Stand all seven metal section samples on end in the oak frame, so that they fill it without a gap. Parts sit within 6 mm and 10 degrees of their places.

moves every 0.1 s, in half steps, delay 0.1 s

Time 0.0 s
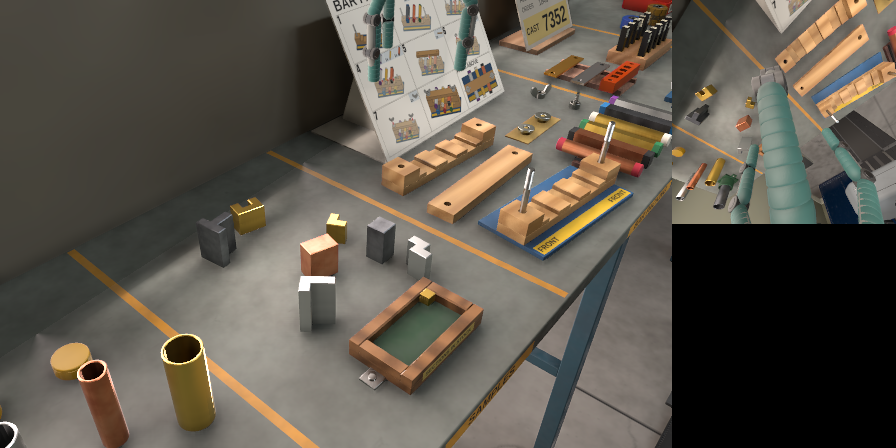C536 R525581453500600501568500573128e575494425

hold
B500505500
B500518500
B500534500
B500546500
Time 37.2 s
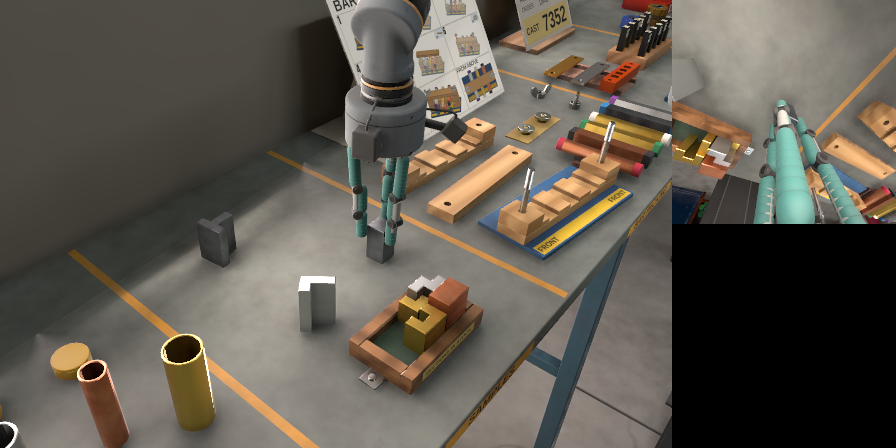C536 R515629424500600501444499583034e550509413

R494464485
R487446460
R482440434500500500500
R480448418
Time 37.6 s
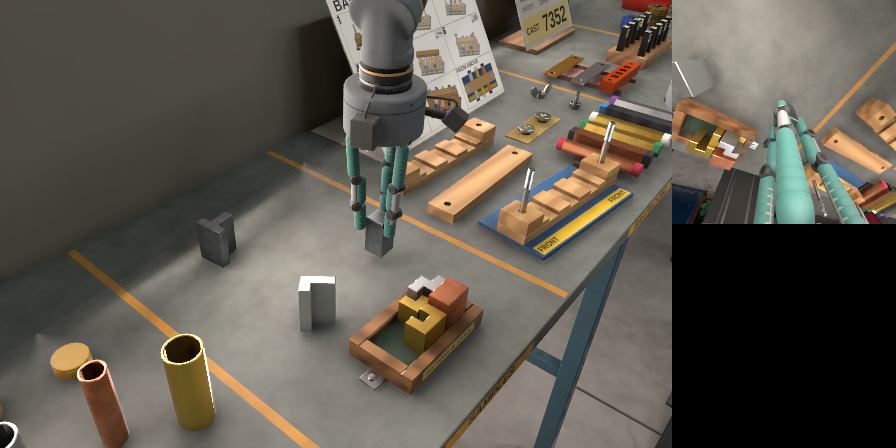C536 R513619417499600501444499583034e553503407

R485460407500502500500
R494470404
R503476403498502501500
R513480402
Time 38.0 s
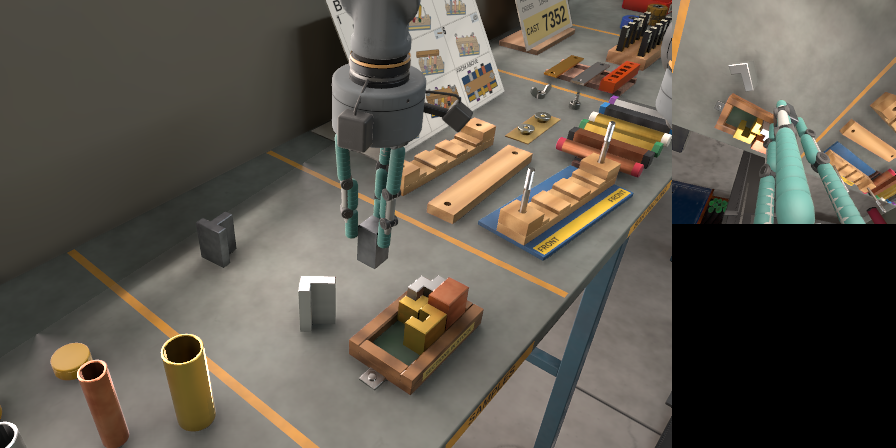C536 R511613399499600501445499583034e554498395

R522486403499502498500e514490452
R531494405499502498500
R533504422
R526510443
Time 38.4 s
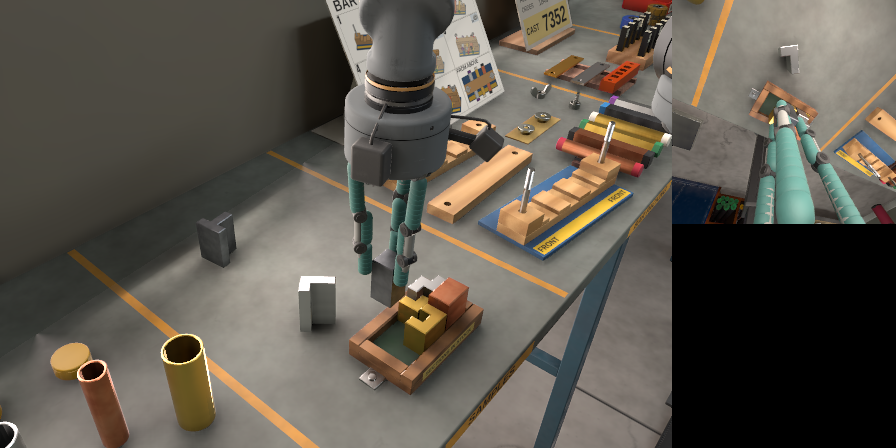C536 R517612377499600501446499584034e557496385

R515512467
R508508486
R504504499
R501500502
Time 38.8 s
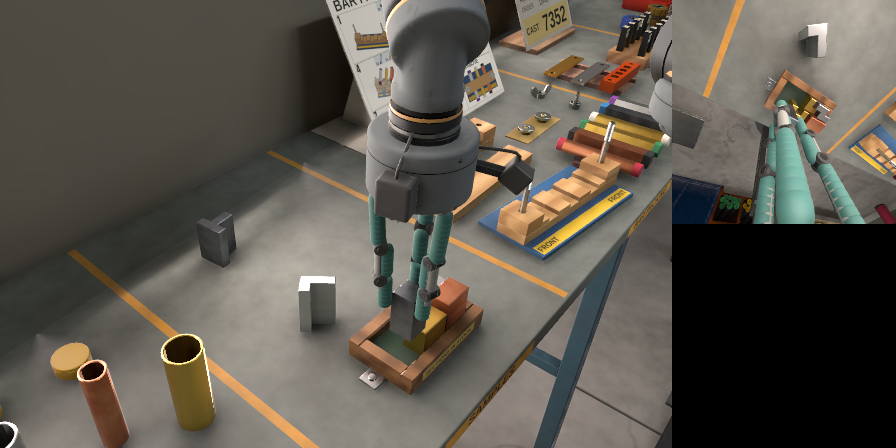C536 R519614372499600500446500584034e557496382

hold
R500496500500502500500
hold
hold
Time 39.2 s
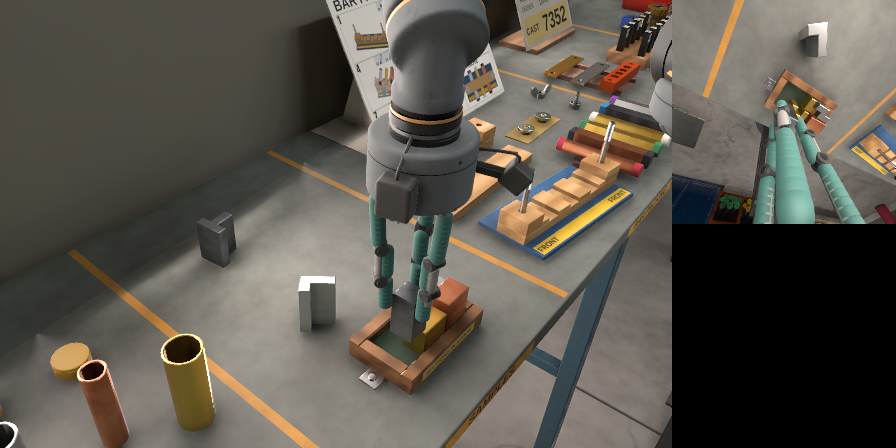C536 R519614372499600500447500585034e557496382

R500504500
R500510500500502500500
R500514500500504500500
R500518500
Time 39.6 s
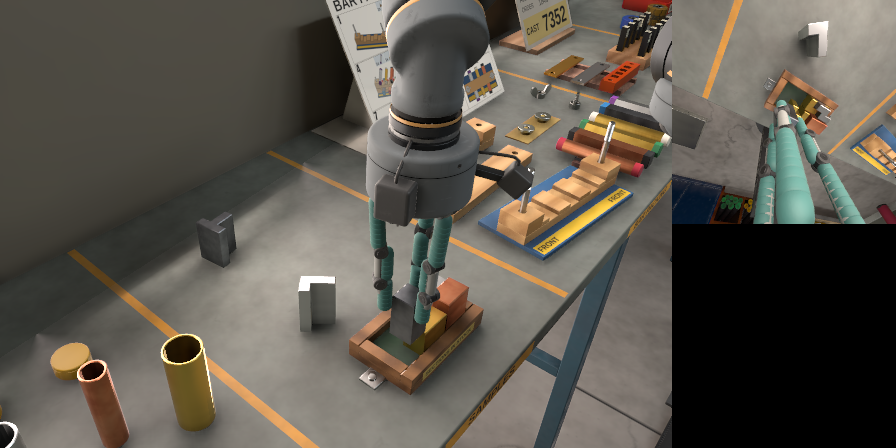C536 R519616372499600500448500585034e556497382

R502528499
R503536501
R503536501
R500528500
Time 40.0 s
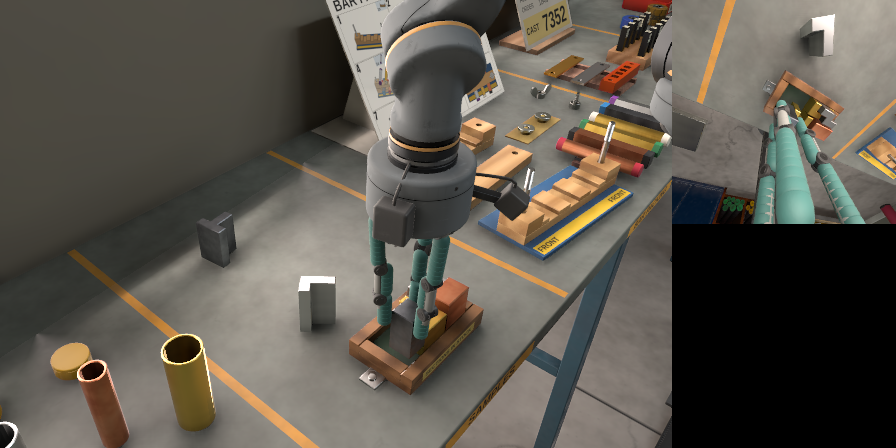C536 R519623372499600500448500586034e551501381

R500516500
R500506500
hold
hold
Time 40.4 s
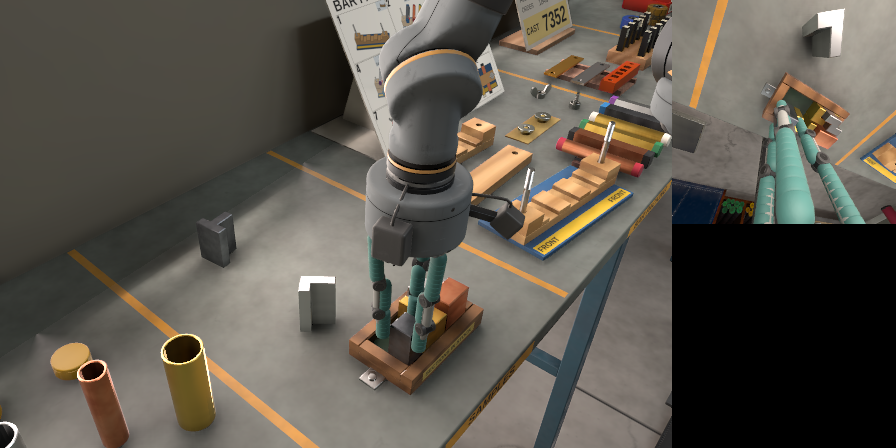C536 R519626372499600500448500586034e550503380

R502502499500500500510
R502502499500500500508
hold
R500500500
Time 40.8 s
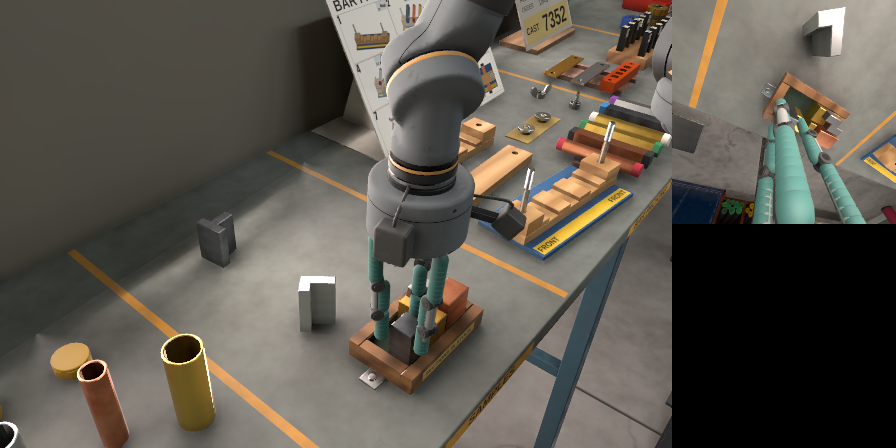C536 R519627372499600500448500586042e550503380

R500492500
R500478500
R490460508500496500500
R473444520500490500500
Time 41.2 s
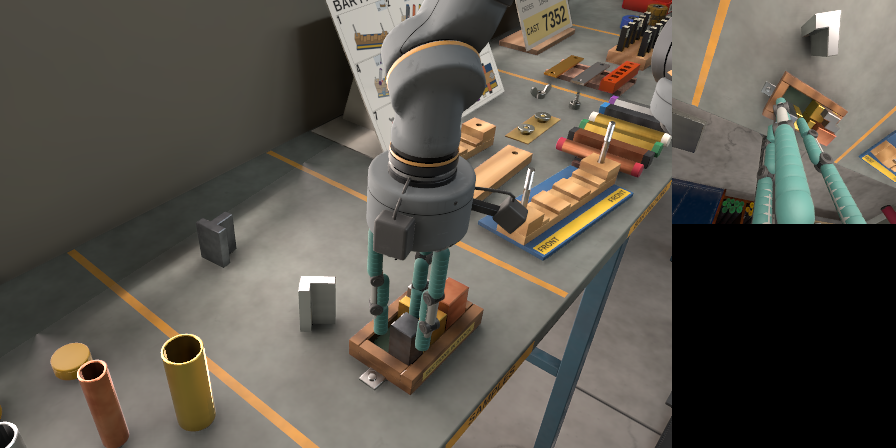C536 R517620373499600500446499584042e552500381

R452444539501482502496
R431458555501474502500
R419474568503468503500
R415484570503464503500
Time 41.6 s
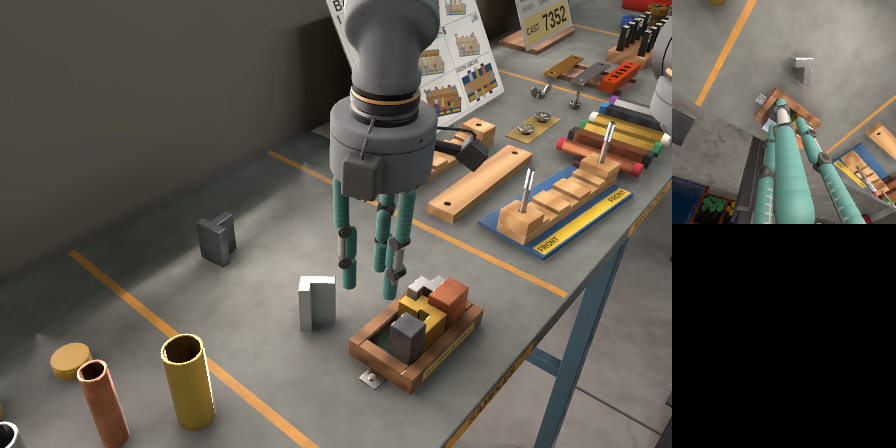C536 R505612384498600500433498574038e551500388

R417490569503462503500
R418494566503462503500
R420498566504460505500
R421502563504460505500
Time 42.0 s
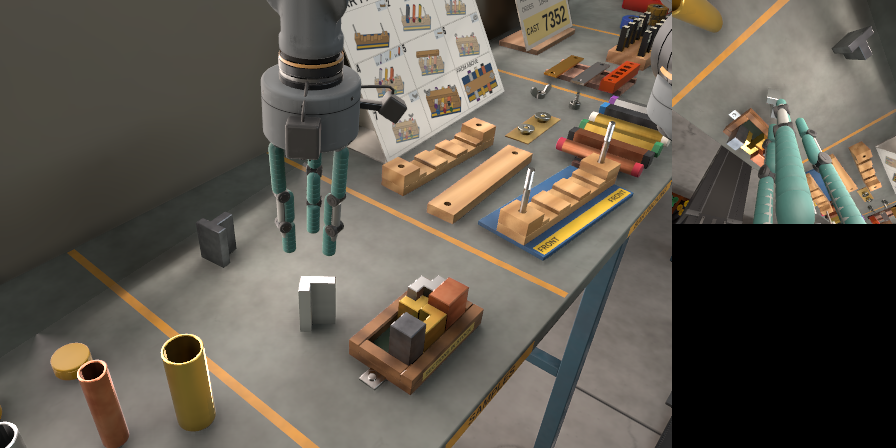C536 R488611398496600501415496552038e541507394

R420504566504462505500
R416508567504462505500
R415514570506462504500
R412522569506466504500
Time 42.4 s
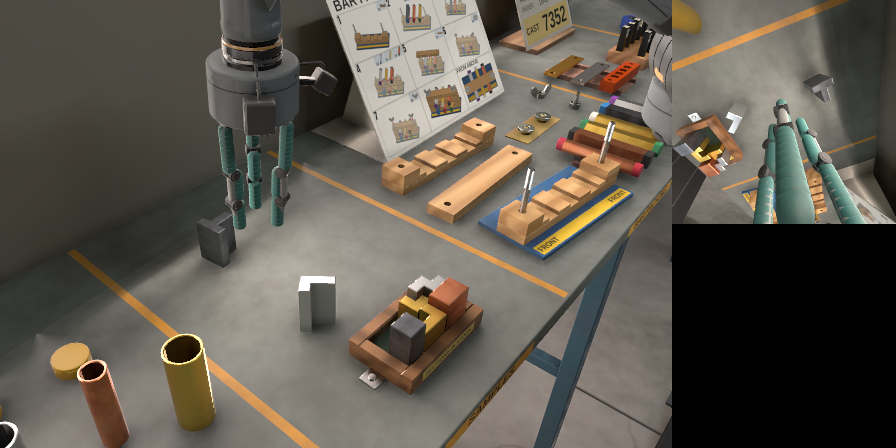C536 R468613415494600503403493523038e530520400

R424528560504472505500
R442534545504480505500
R464530528503488503500
R481520513501494504500
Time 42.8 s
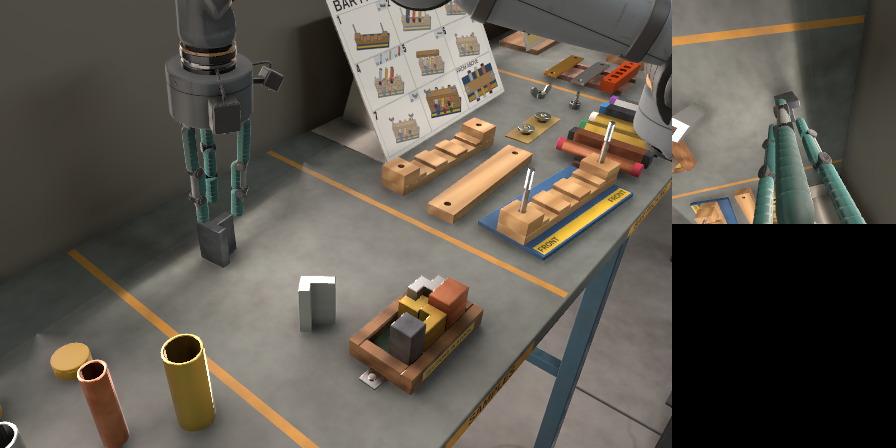C536 R458619424492600503401492510038e520538403

R492510503
hold
hold
hold
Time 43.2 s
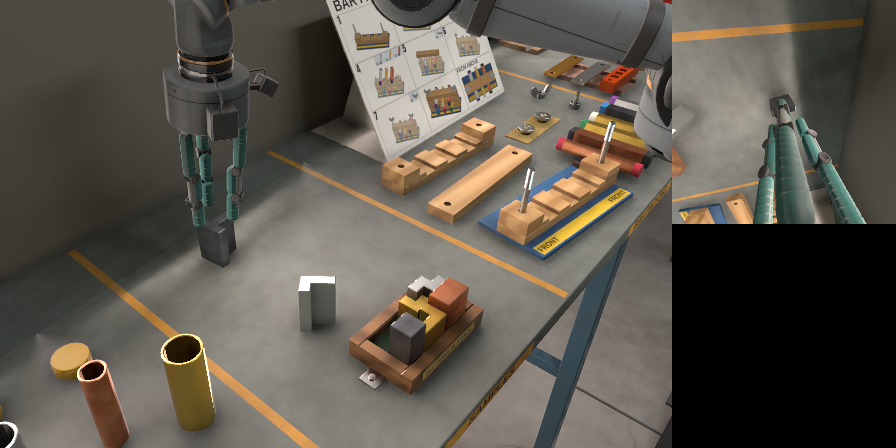C536 R458620424491600503401491510038e520539404

hold
R500506500
R498512501
R498520501
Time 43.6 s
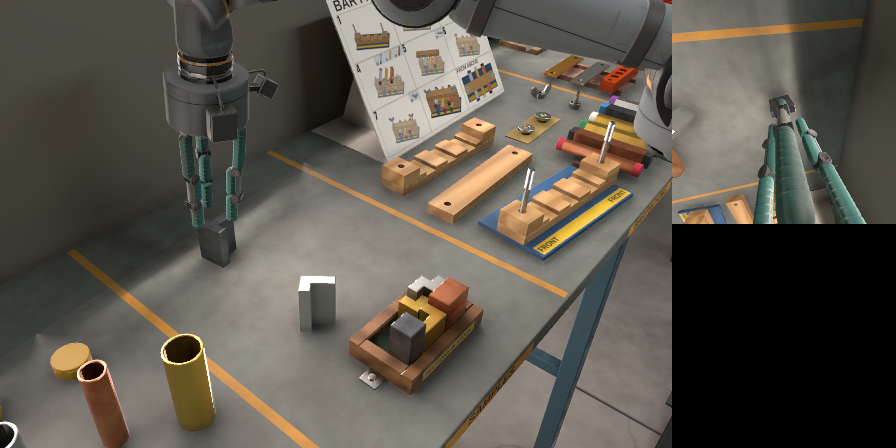C536 R458622424491600503401491510038e520540404

R498522501502500499500
R498516501
R497510499
hold
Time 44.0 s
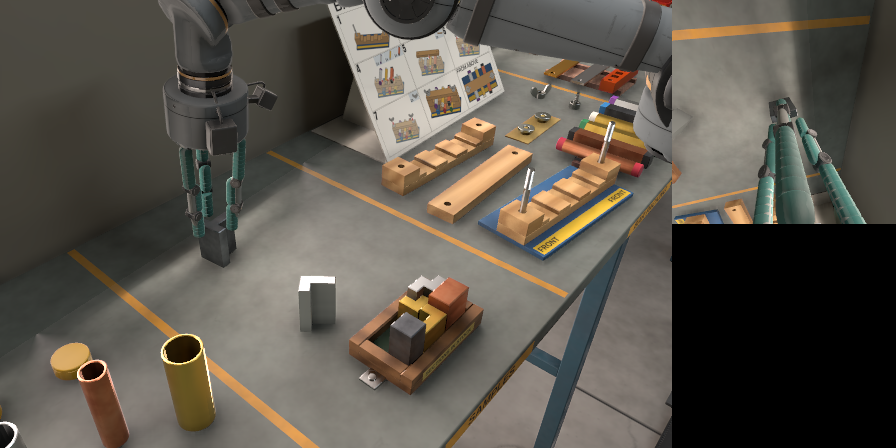C536 R457625424491600504401491510038e519542403

R500502500500500500462
hold
hold
hold
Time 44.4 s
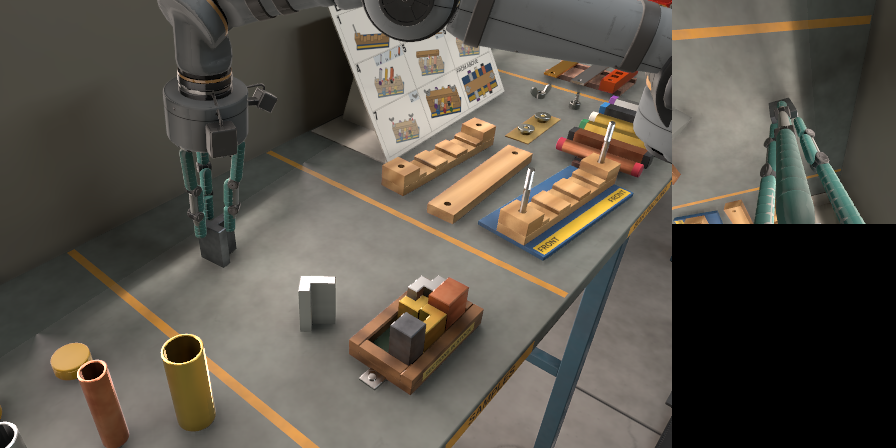C536 R457625424491600504401491510024e519542403

hold
hold
hold
hold
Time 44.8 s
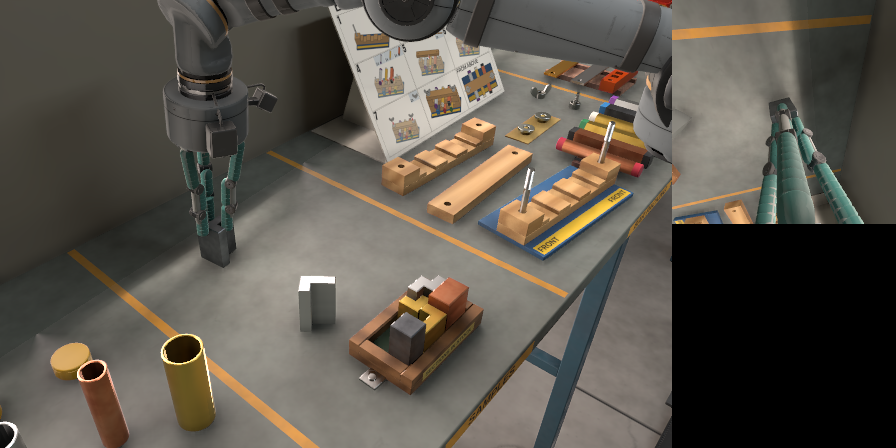C536 R457625424491600504401491510024e519542403

R500496500
R500486500498504501500
R504468499498512501500
R517444489498536501500
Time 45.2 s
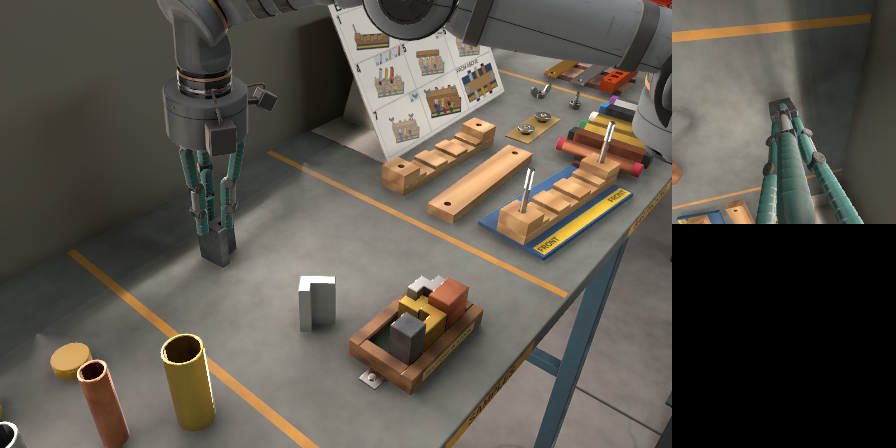C536 R457623424492600503401491514023e520540403

R536426476496558500500
R548432469493570498500
R555450469493574498500
R554466467492576496500
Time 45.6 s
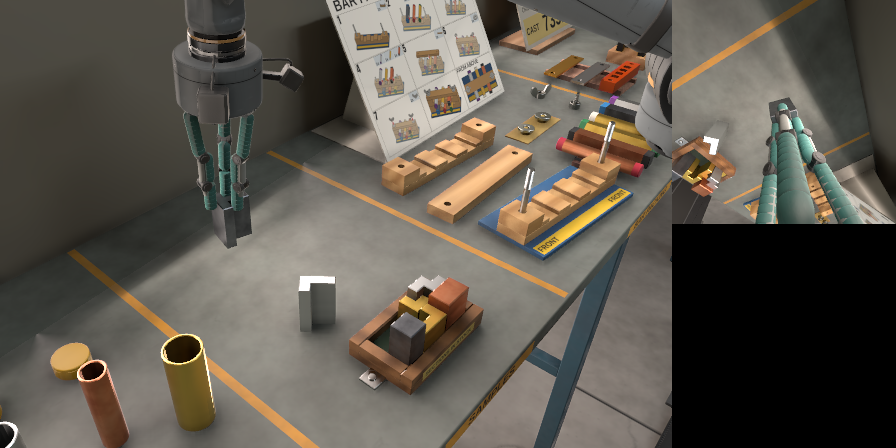C536 R468610417493600503424493564023e527523401

R551470466492576496500e535452491
R550474469494576496500
R551478471495576498500
R548482469495576498500
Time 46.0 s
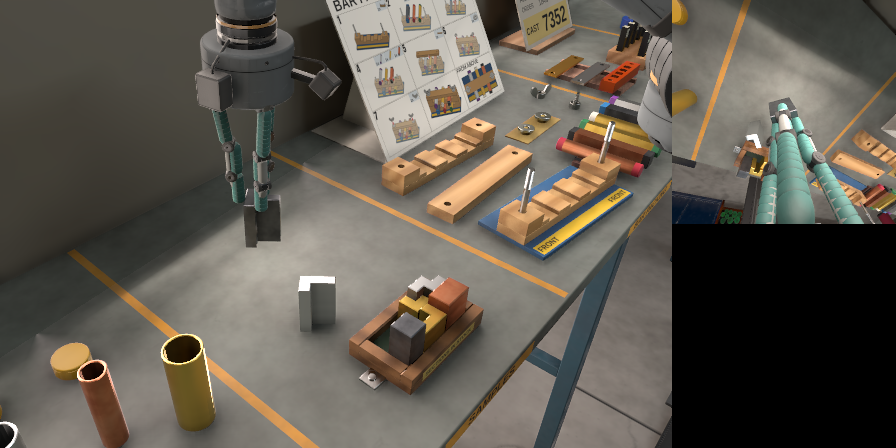C536 R477606411495600502463497593023e535512399

R547484470496576495500
R547484470496576495500
R547486470497576497500
R548486469497576497500
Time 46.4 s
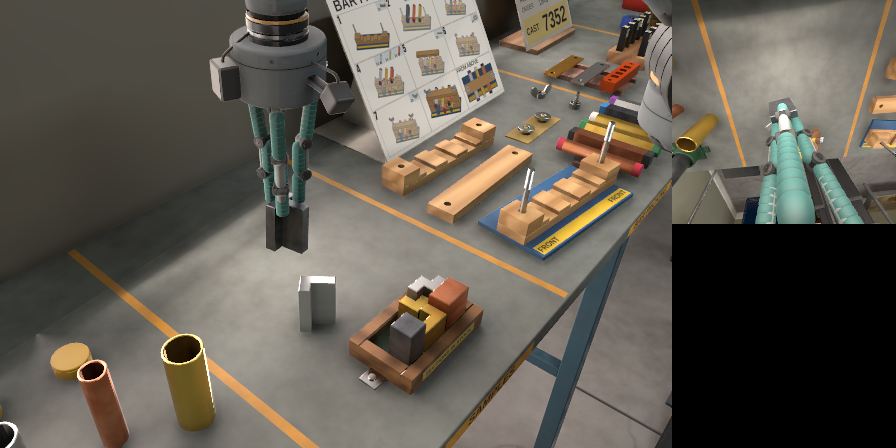C536 R486604405498600501519500598023e541505396

R548488469498576494500
R547490470498574494500
R547490470498576494500
R550490469498576494500
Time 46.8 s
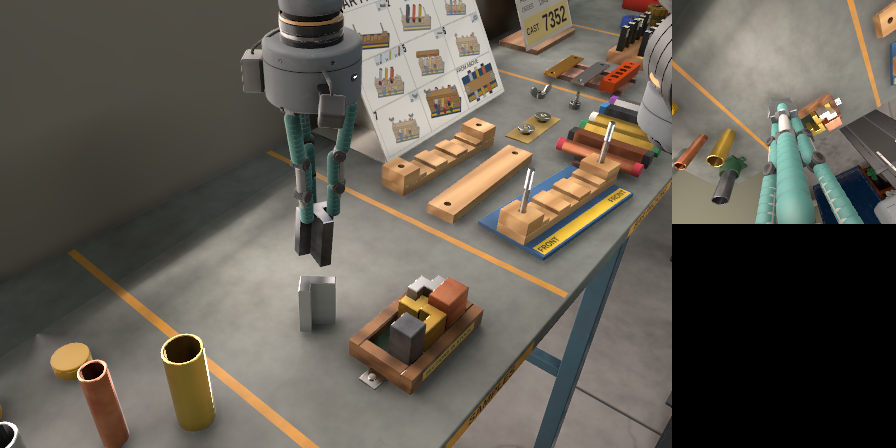C536 R496602398501600499568500573023e547499392

R554492467500576494500
R556494467500576496500
R557496464500576494500
R562498460501574491500
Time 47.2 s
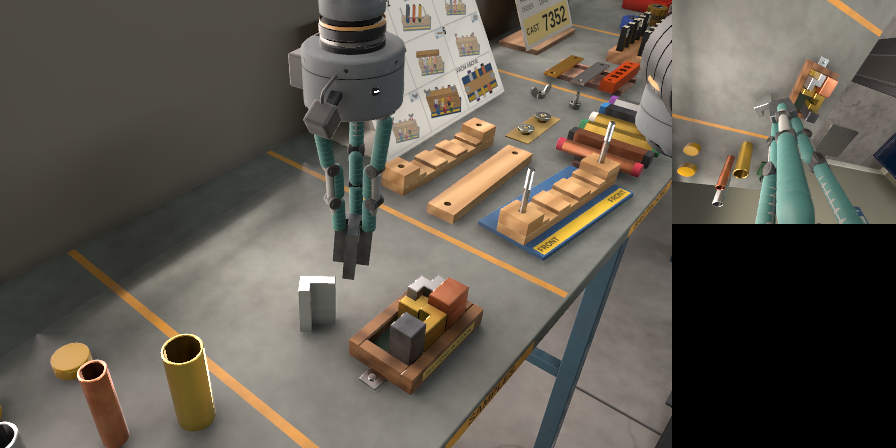C536 R508602391503600498597498525023e554494388

R566502459501572491500
R557508464502558493500
R544512475500540496500
R523510487500522496500
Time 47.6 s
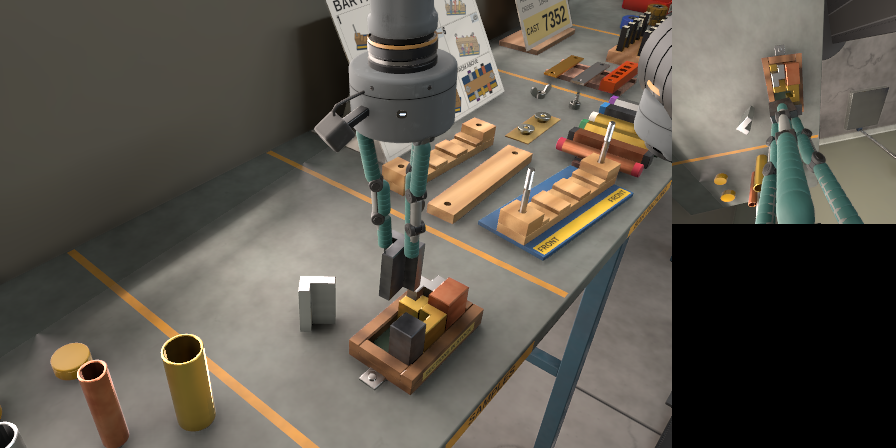C536 R520605383506600497598493480023e558491385

R507504495
R500498500500502500500
R500496500
hold
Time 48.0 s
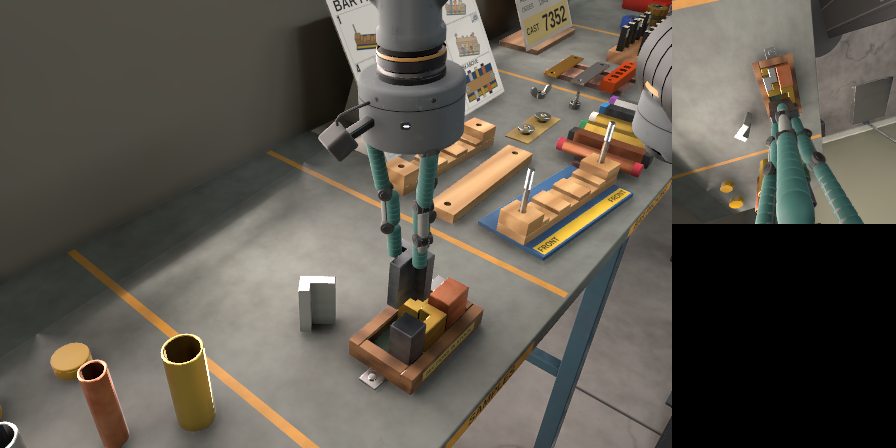C536 R521605383506600497597493478023e558491384

hold
R500502500499500498500
R502508499
R502510499
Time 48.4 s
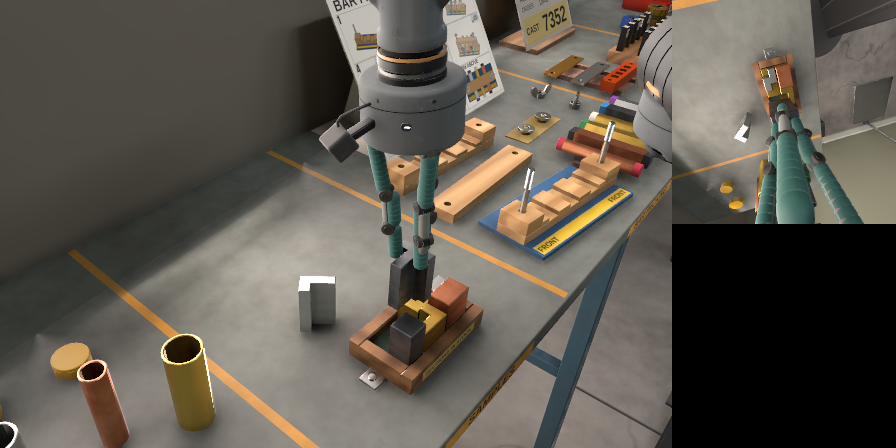C536 R521607383507600496597492478023e557491384

R502512499
R502526499
R500538500
R500542500
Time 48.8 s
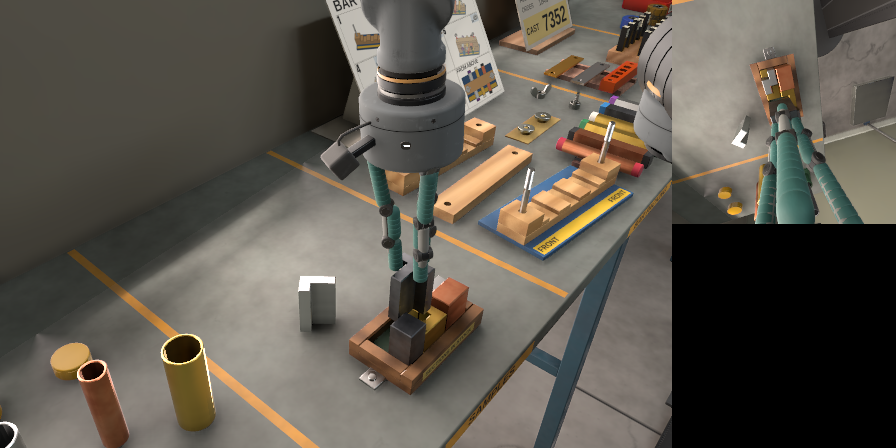C536 R521613383507600496597492478023e552494384

R502540499
R502534499
R502524499
R500512500
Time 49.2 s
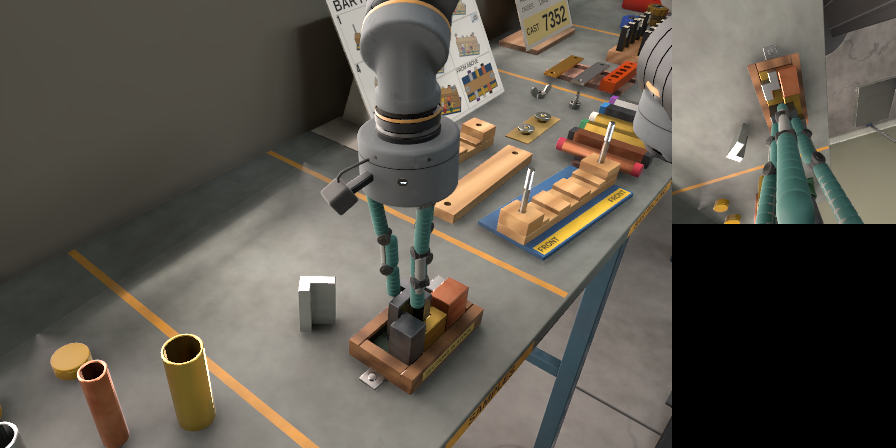C536 R521622382507600496597492478023e546498384

R503504501
hold
hold
R500498500499500498500
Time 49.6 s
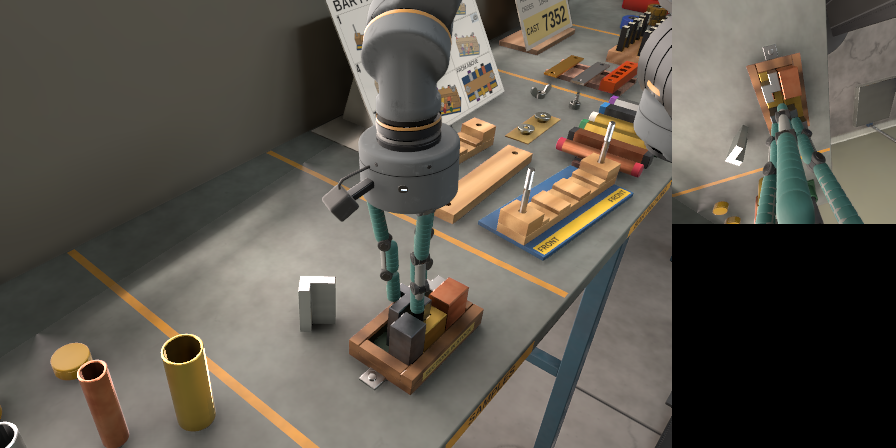C536 R521622383507600496597492478023e546498385

hold
hold
R502502499500500500510
R500502500500500500507
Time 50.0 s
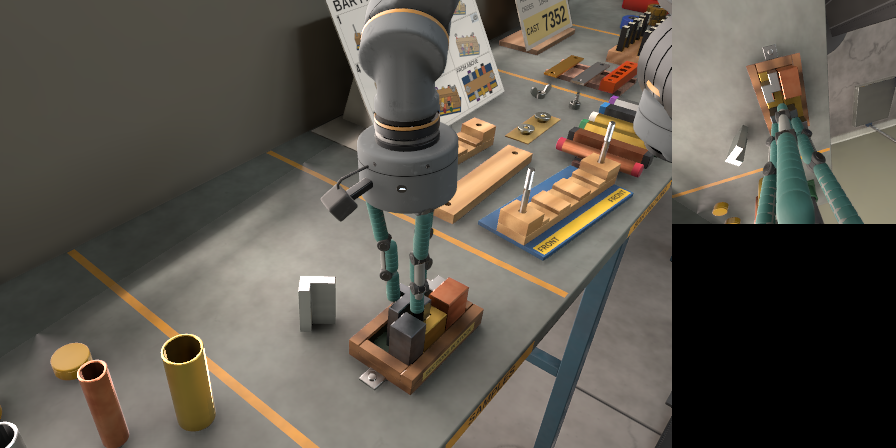C536 R521622383507600496597492478024e545498385

hold
hold
R502498499
R502486499
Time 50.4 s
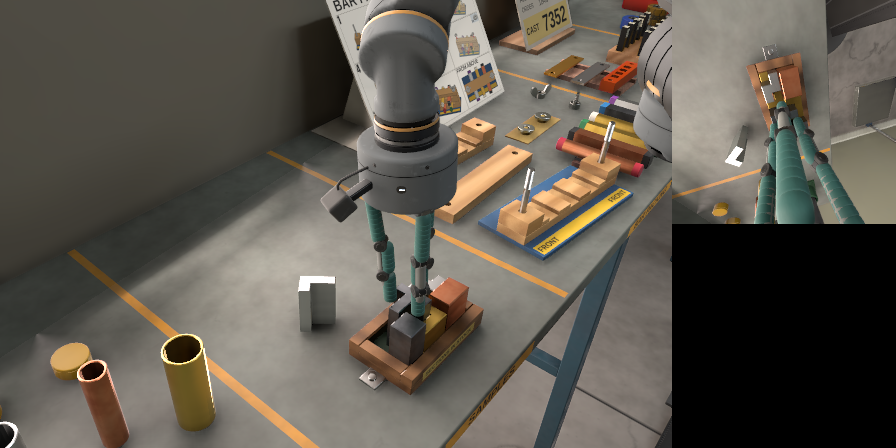C536 R521622383507600496597492478030e545498385

R496474501500498500500
R475458507501488502500
R450452514501480504504
R428462520502472506500
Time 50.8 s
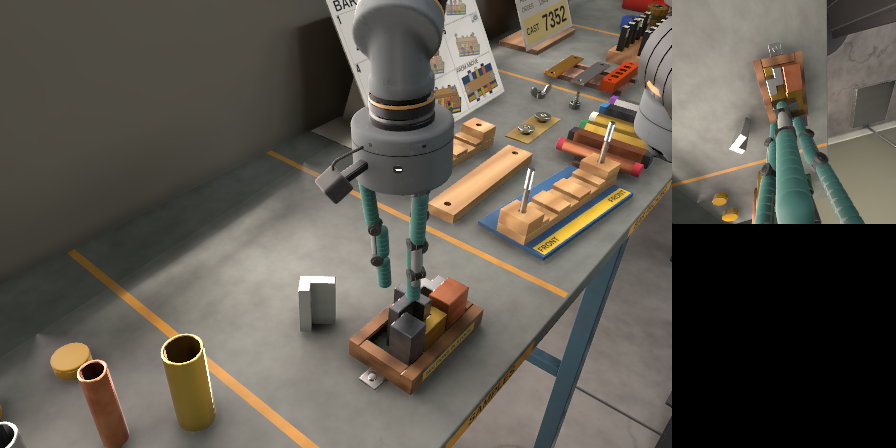C536 R516614384506600497599493486031e549496385

R415480523501466508500
R409500525501464508500
R412514526503466508500
R428526520503472508500
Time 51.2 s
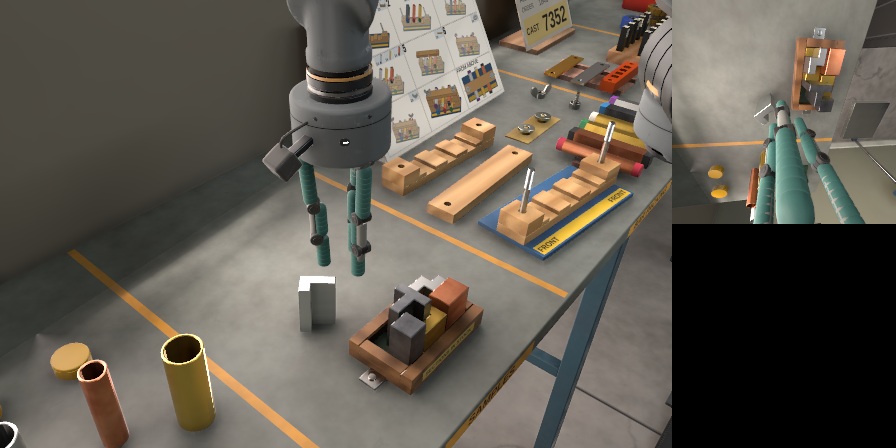C536 R498613390502600499599498511034e541501387

R450534514502480506500
R475528507501490504500
R490516502
hold
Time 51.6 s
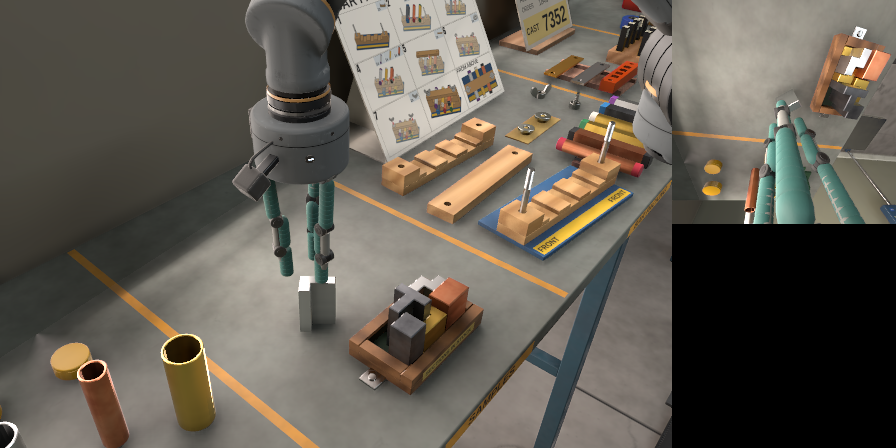C536 R491619392500600500598500520034e535507387

R502500499501500502500
hold
R500500500
R500502500
R500506500
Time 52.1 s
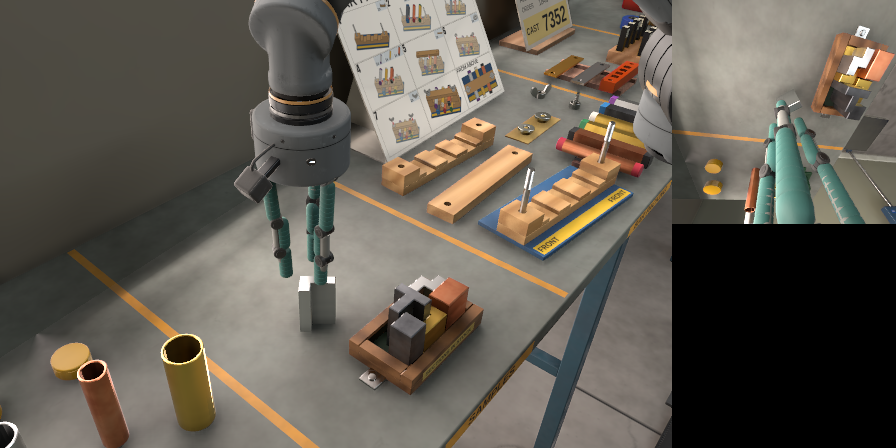C536 R491619391499600500598501520034e535506387

R500512500
R500518500
R500520500
R500518500
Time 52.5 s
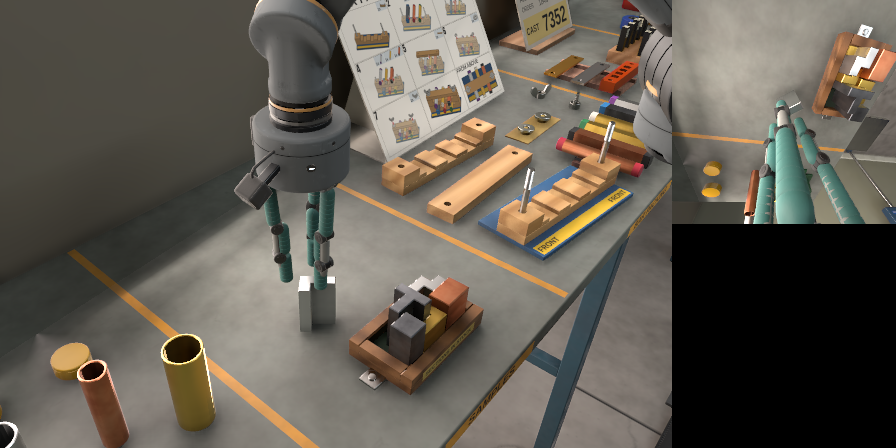C536 R491622391499600500598501520034e534508387

R500510500
R500504500
R500500500500500500466
R500500500
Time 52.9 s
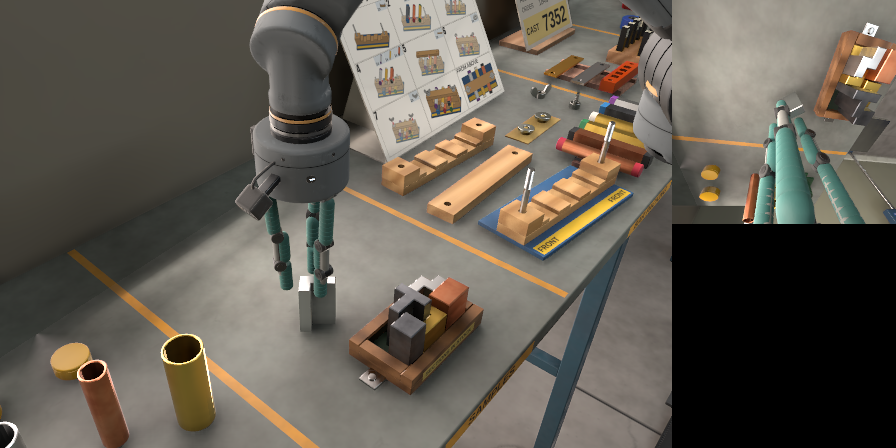C536 R491624391499600500598501520034e533509387

hold
hold
hold
hold
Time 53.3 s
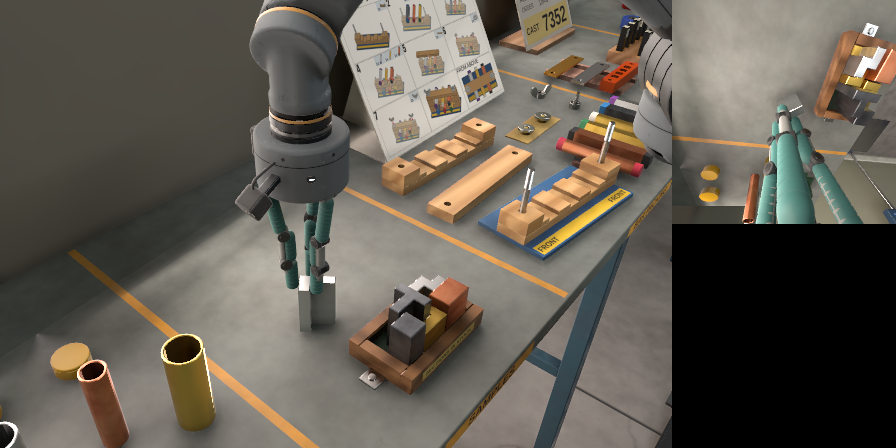C536 R491624391499600500598500520020e533509387

hold
hold
R500498500
R502490499500498500500
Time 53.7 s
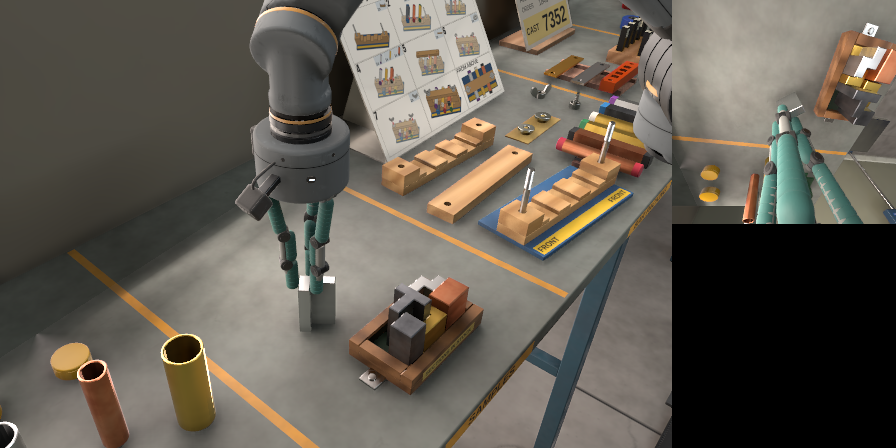C536 R491624391499600500598500521019e533509387

R507476495500492500500
R522450485500472500500
R540426475500450500500
R554418467500434500500
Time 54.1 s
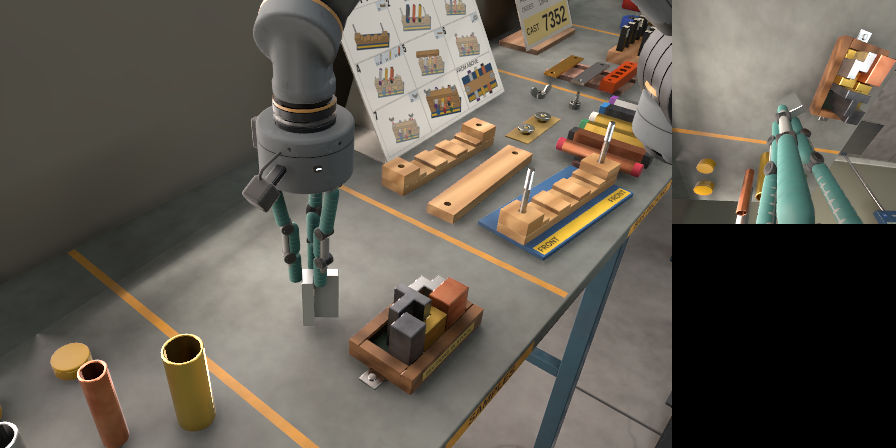C536 R495614388499600500592501540019e541502386

R559424463499428498500
R563434462499428498500e573460495
R563448462501432497500
R551478471499450498500
